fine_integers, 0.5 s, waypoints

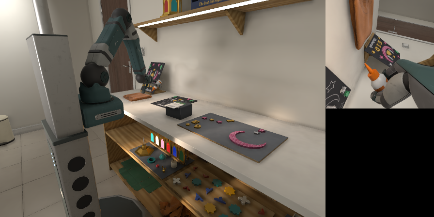R 618 244 126, 86 -18 -47, 30 94 18, 7, tips 15 33 123, 22 55 125, 4 56 124. Base. Camera -206 -765 379, 61 72 -32, 76 -65 -2
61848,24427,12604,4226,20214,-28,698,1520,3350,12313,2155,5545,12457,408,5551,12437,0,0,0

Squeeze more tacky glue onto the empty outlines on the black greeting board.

63467,24106,10286,-1097,16869,-3718,11,1703,4428,12014,2067,4690,12166,420,5267,12313,-2,0,-5
